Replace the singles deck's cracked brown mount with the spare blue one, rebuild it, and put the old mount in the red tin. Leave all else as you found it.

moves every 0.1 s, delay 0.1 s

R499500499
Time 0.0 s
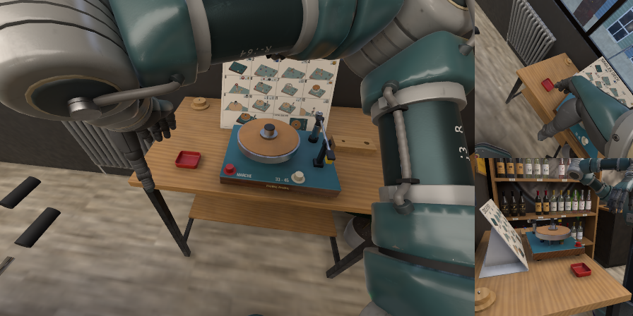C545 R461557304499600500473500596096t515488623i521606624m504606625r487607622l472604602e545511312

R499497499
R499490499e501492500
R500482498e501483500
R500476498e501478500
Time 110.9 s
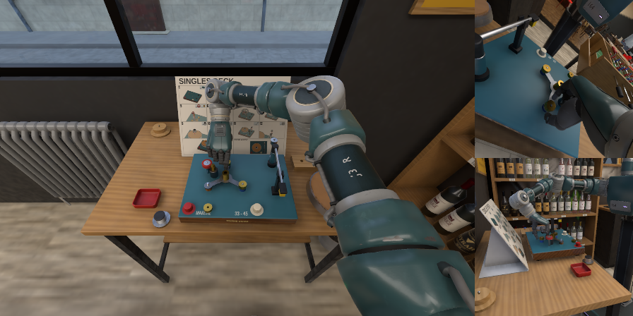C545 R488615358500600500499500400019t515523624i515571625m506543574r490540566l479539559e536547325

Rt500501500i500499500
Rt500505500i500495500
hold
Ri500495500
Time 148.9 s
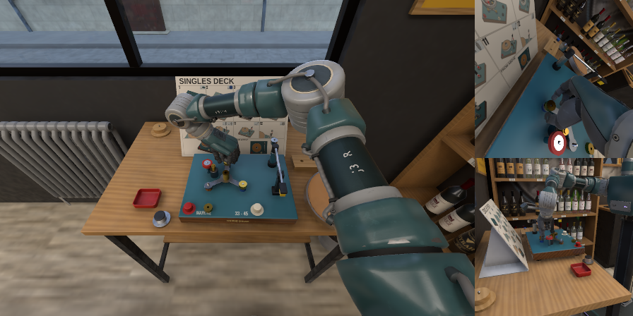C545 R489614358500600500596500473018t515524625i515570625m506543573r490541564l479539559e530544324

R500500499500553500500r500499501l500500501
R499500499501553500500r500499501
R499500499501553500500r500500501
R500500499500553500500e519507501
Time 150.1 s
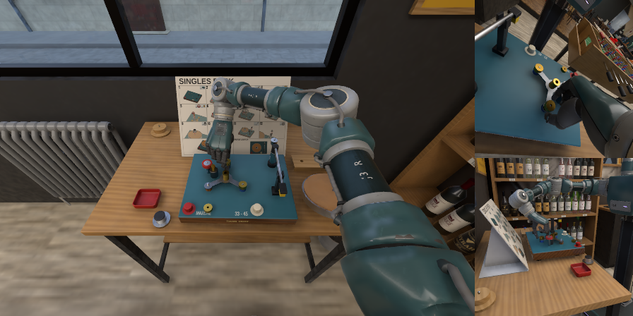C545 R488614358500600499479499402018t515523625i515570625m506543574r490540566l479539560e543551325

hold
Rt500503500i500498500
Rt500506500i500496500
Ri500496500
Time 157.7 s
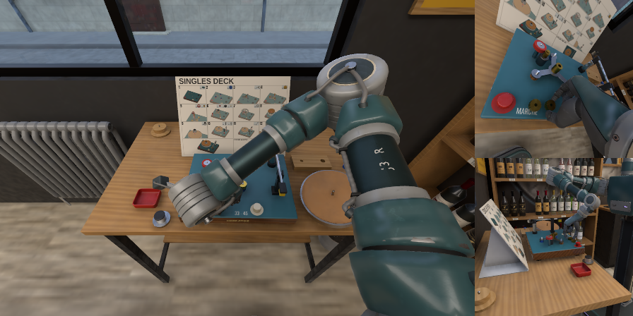C545 R487619318500600500540500592013t514528624i515567625m507545563r490543556l478541551e546538323

Ri500504500
hold
R500500499t501497500
hold
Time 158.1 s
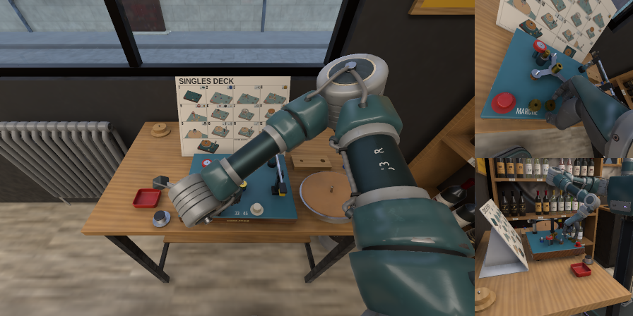C545 R487619318500600500540500592018t514525624i515571625m507545563r490543556l478541551e546538323

R499498499i500503501m499498511r500497510l501498509
R499495499t500505500i500497500r500497509l501498508
R499492499501502500500t501511499i501491499m500500505r500499505l500499504
R500488500500507500500t501515497i502487497m500500497r500500497l500500498
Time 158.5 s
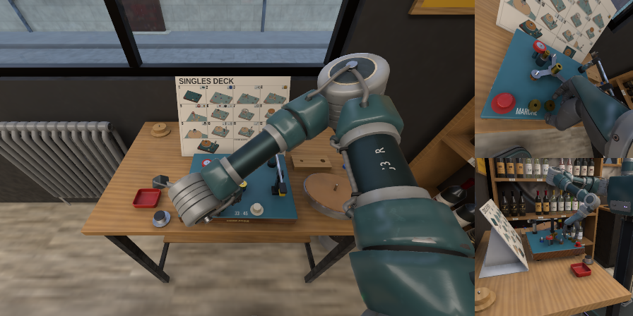C545 R487618318500600500540500592016t515525624i515571625m506543572r490540564l479539558e546537323

R502485502500514500500t500495501i500502501m500500502r500500502l500500501
R506485507500522500500m500500502r500500502l500500502e498488497
R509487511500528500500m500501503r500500502l500500502e494482495
R511491512500533500500m500501502r500500501l500500501e493483495
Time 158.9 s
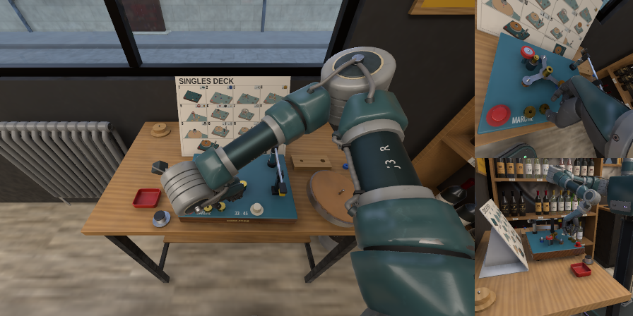C545 R489612320499600500561501579016t515525624i516570626m506543573r490540565l479539559e545532322

R511494512500536499500r500500501e492486496
R511496512500537499500m500500501e496495499
R510497512501536500500e500503501
R511498512500536500500e504507502
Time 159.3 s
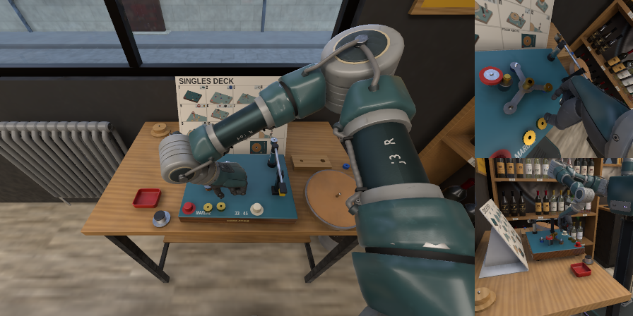C545 R494610325500600500593501537020t515522625i516571626m506544574r490540566l478539560e544529321

R511498512500536499500
R510498511500536499500
R510500511500534500500
R509500510501531500500
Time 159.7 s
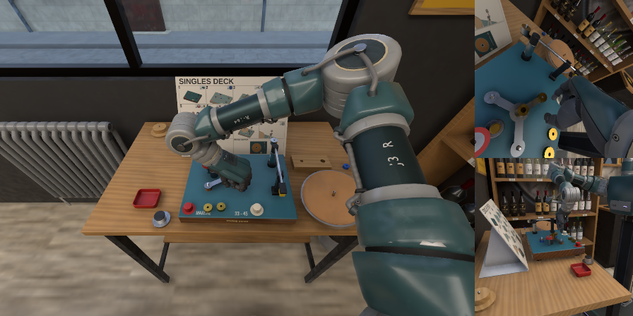C545 R498610331500600500599500485020t515522625i516571626m506544574r490540566l478539560e547532321

R507501508500526500500
R505502505500519500500
R503503503500512500500
hold
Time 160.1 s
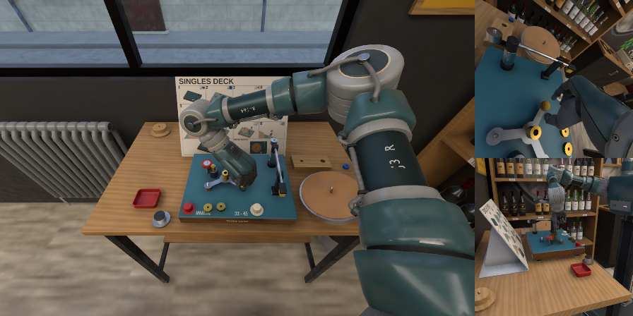C545 R501610334500600500588500452020t515522625i516571626m506544574r490540566l478539560e549535322

R500500499
R499499499501500500500
hold
R499500499500500500500
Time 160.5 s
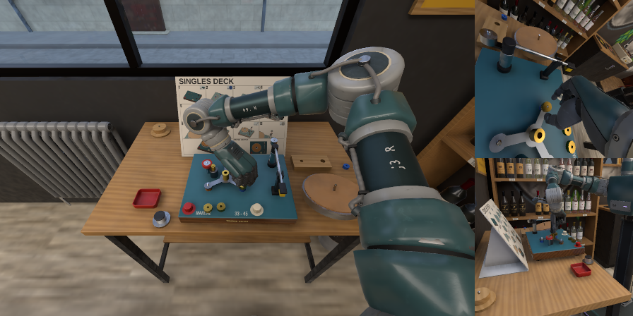C545 R501611335500600500586500450020t515522625i516571626m506544574r490540566l478539560e549535322

hold
hold
hold
hold
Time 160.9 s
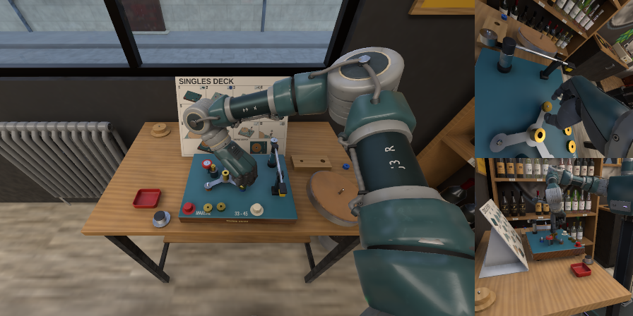C545 R501611335500600500586500450020t515522625i516571626m506544574r490540566l478539560e549535322

hold
hold
hold
hold
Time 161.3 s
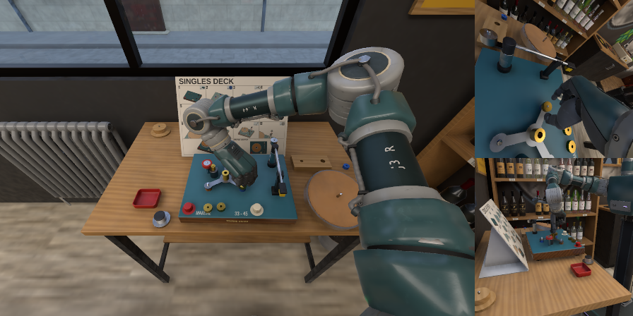C545 R501611335500600500586500450020t515522625i516571626m506544574r490540566l478539560e549535322

R500504498
R501508498
R501510498
R500508498
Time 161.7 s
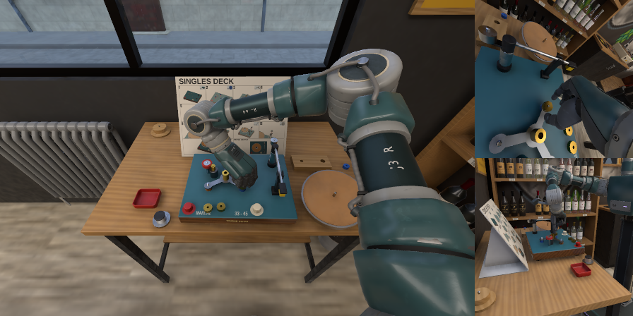C545 R502613334500600500586500450020t515522625i516571626m506544574r490540566l478539560e549537322

R500505498
hold
hold
hold
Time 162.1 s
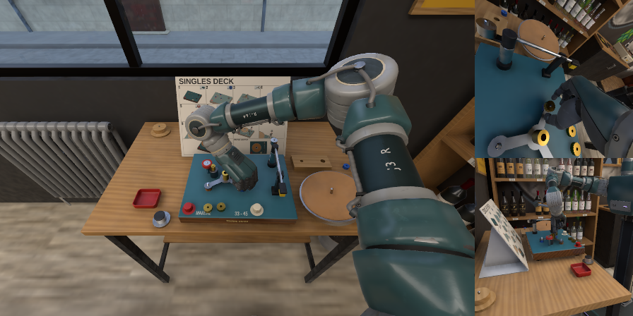C545 R502615334500600500586500450020t515522625i516571626m506544574r490540566l478539560e549538322

hold
R499500499
R499501499
R499502499
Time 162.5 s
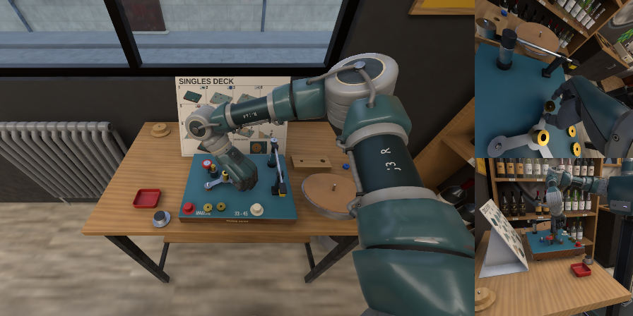C545 R502615334500600500586500450020t515522625i516571626m506544574r490540566l478539560e549538322

R499502499
R499499499
hold
R500500499
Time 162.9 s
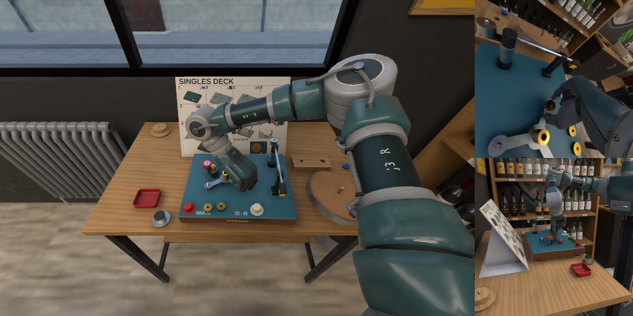C545 R502615334499600500586500450019t515523625i516571626m506544574r490540566l478539560e549538322

hold
hold
hold
Rt499501500
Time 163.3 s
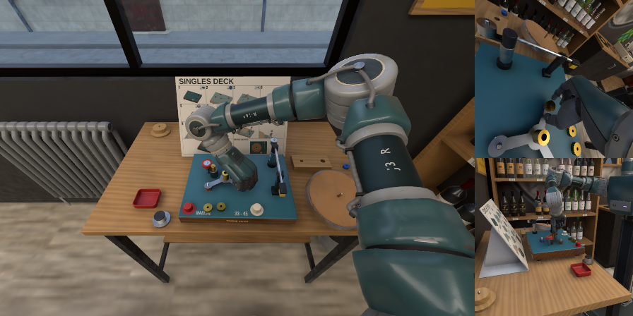C545 R502615334500600500586500450020t515522625i516571626m506544574r490540566l478539560e549538322

hold
hold
Rt500501499
Rt500504500i499496500
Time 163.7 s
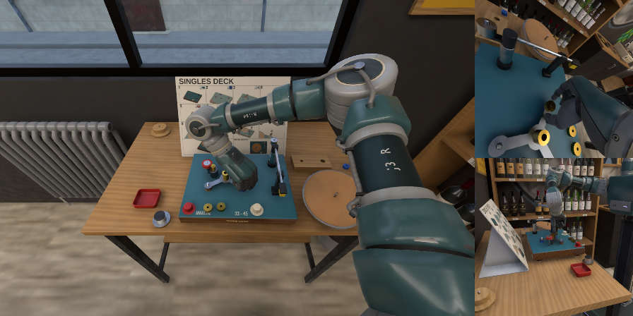C545 R502615334500600500586500450019t515522625i516571626m506544574r490540566l478539560e549538322

Rt500506500i499494500
Rt500504500i500494500
Rt500505500i500495500
Rt500506499i501493498
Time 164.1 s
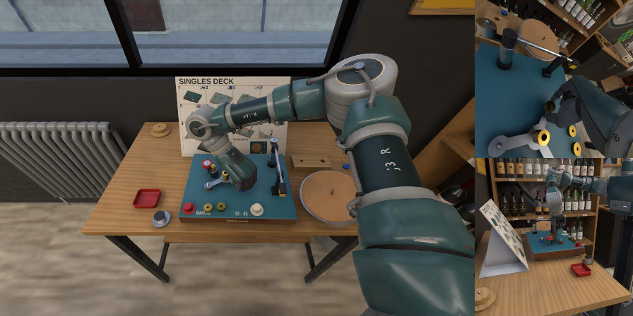C545 R502615334500600500586500450013t515527625i515566626m506544574r490540566l478539560e549538322

Rt501513497i502486496m500500497r500500498l500500498
R499500499500496500500t502518494i503481493r500500497l501500497
R499499499500478500500t502516495i503483495m500500497
R500499499500458500500t501510497i502489497m500500497r500500497l501501497
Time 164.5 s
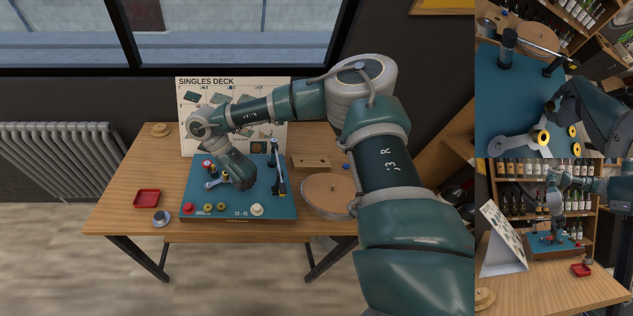C545 R502615334499600500589500455009t515529624i515564625m506544572r490540563l479539557e549537322

R500499499500448500500t499507498i501491497m500500497r500500497
R499499499500446500500m500500497l500500498e506487496
R499499499500446500500t498508498i501490497m500500497r500500497l500500498
R499498499501446500500t499512497i502486496m500500497l500500498
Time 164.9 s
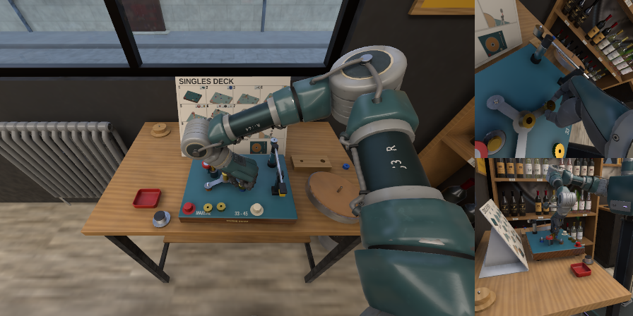C545 R502616334499600499596501528010t516529624i515565625m506544568r490540560l479540555e552532321

R499499499500446500500t500514496i503484495m500500497r500501497l500501498
R499499499500446500500t500516495i503482494m500500497l500501498e534490487
R499499499500446500500t500518494i504480493
R498499498500446500500i503480493m500501498r499501499l500501499e555511482
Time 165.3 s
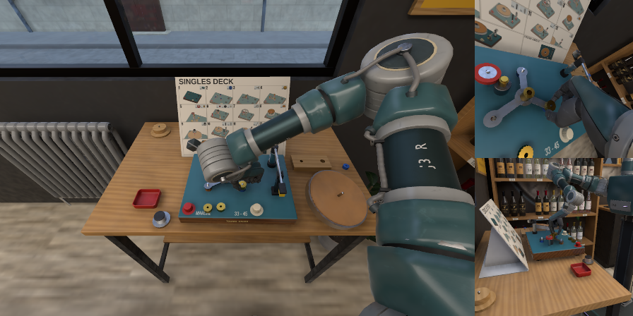C545 R502615335500600500546500589009t516530624i515564625m507544564r490541557l478541552e566528316

R498499498500446501500e564527477
R499499498500447501500r500501499
R499499498500449501500
R499499498500452500500
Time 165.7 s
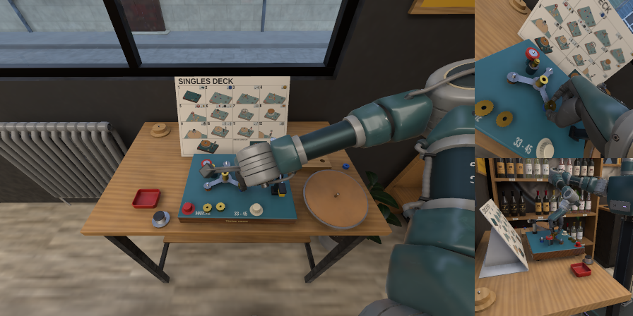C545 R502615335500600500470500595009t515530624i515564625m507545563r490542556l478542551e588536305

R499499498500467501500
R499499499500486501500
R499499499499497501500
hold
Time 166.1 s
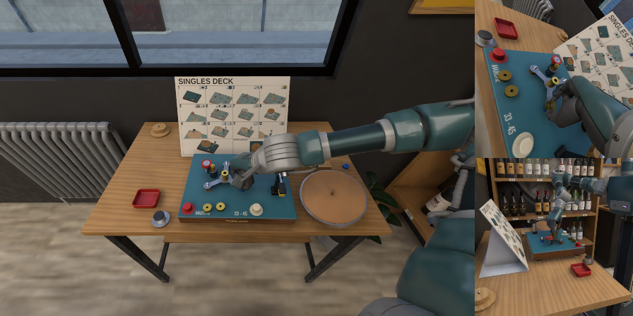C545 R502615335500600501435499576009t514530624i515564625m507545563r490542556l478542551e594537301

hold
Rt502516495i503481493r499501500
hold
hold
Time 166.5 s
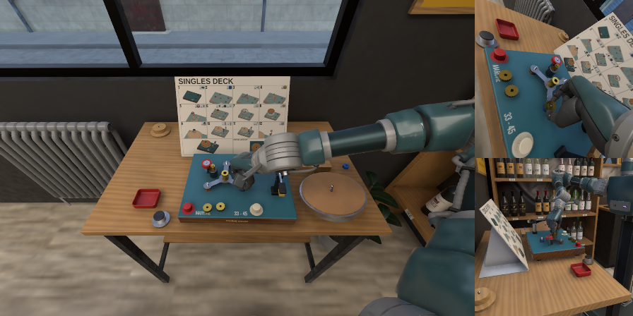C545 R502615335500600500435499576009t514530624i515564625m507545563r490542556l478542551e594537301

hold
R499499498500505500500t501511497i502488496e500506501
R499499498500513500500t500502500i500498500e499513504
R499500498499531499500t500499500i500501500e490518514
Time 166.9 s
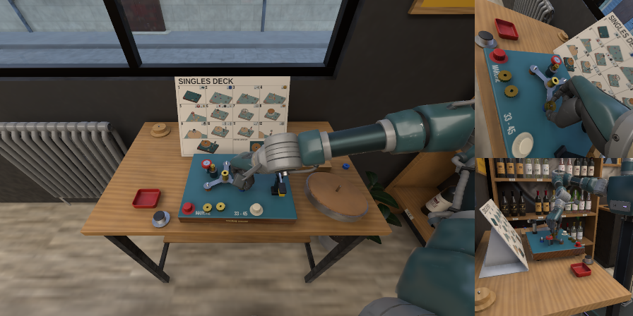C545 R502615335500600501439499579010t514530624i515565625m507545563r490543556l478542551e594539302

R499500498499548499500t501499500i500501500
R499500499500556500500t501498500i500501500
R500500499500558500500t500497500i500501500e449498532
R500500499500558499500t500496500i500502500e445494529
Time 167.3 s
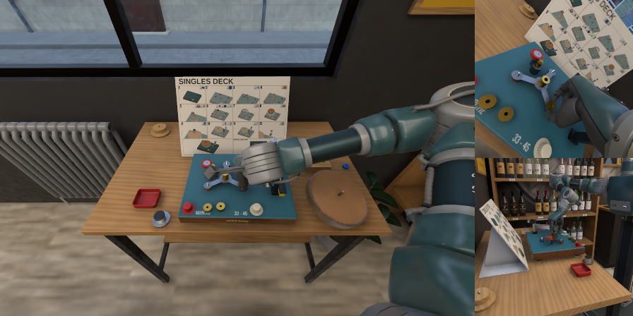C545 R502615335499600500501500600013t514528624i515568626m507545563r490543556l478542551e579542313

R500499499500558498500i500502499
R500500498500558498500m500499502r500499501l500499501e451497518
R500500498500557499500i500501500m500499506r500500503l500500503e453485511
R500499499501557499500t501499500m500498507r500499504l501498505e458481506
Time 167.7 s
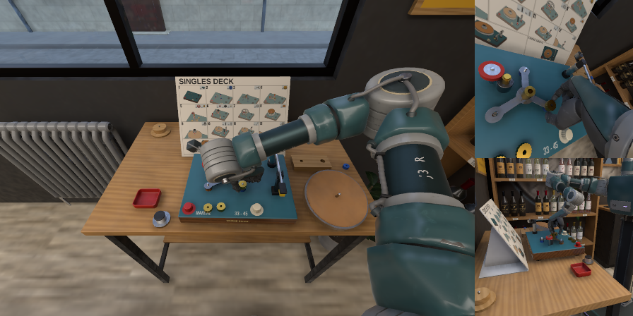C545 R502616334499600499574501567017t514524624i515570625m507544564r490542557l478541552e559538321

R499498499500558498500m500499507r501497505l500499503e465483503
R499498499500558499500m500500505r500498506l501498504
R499498499500558499500l501499504e489505503
R500500499500557499500m500500502r500501503l501499503
